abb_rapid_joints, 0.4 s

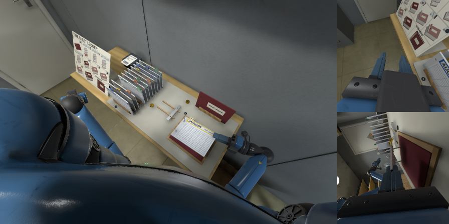R joints 31 -8 105 -98 110 6, 385 -155 95, 20 97 -17, -6 -16 -98, 4. L joints 55 0 135 0 -80 -15, 350 601 204, 47 67 -58, 70 -68 -21, 36. Torso joints 652. Base. Head 17 60. Camera 95 19 741, 48 14 -86, 29 -96 0
T_ROB_R: MoveAbsJ [30.7,-8.5,105.5,-98.0,109.9,5.6], vmax, fine, tool0;
T_ROB_R: g_MoveTo 4.1;
T_ROB_L: MoveAbsJ [55.2,0.1,135.1,0.3,-80.4,-15.3], vmax, fine, tool0;
T_ROB_L: g_MoveTo 36.3;
Set_torso [652.0];
Set_base [0.0,0.0,0.0];
Set_head [16.6,59.7];

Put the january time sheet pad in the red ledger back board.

T_ROB_R: MoveAbsJ [30.7,-8.3,99.3,-100.1,108.9,-0.6], vmax, fine, tool0;
T_ROB_R: g_MoveTo 0.0;
Set_base [0.1,-0.2,0.0];
